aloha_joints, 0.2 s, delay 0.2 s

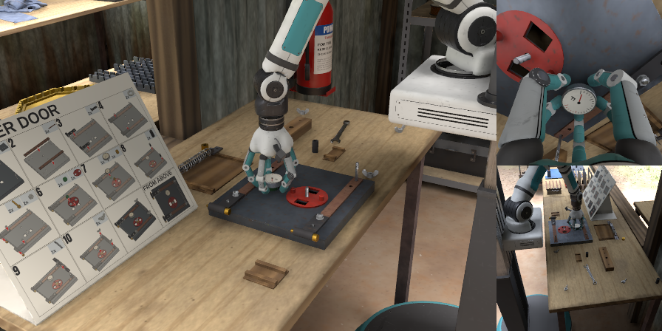R joints -43 40 114 0 26 56, 407 319 44, 0 0 -100, 98 -22 0, 54, tips 0 -35 146, 33 -10 146, 20 28 145, -21 28 146, -33 -11 146. Torso joints 788. Base. Camera -212 1397 704, 48 -76 -44, -85 -52 -3
[-0.742, 0.691, 1.994, -0.006, 0.454, 0.969, 0.34, 0.000, -0.035, 0.146, 0.033, -0.010, 0.146, 0.020, 0.028, 0.145, -0.021, 0.028, 0.146, -0.033, -0.011, 0.146, 0.788, 0.000, 0.000, 0.000]

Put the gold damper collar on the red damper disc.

[-0.741, 0.637, 2.008, -0.005, 0.493, 0.967, 0.39, 0.000, -0.039, 0.146, 0.037, -0.011, 0.147, 0.022, 0.031, 0.146, -0.023, 0.031, 0.147, -0.037, -0.012, 0.147, 0.788, 0.000, 0.000, 0.000]
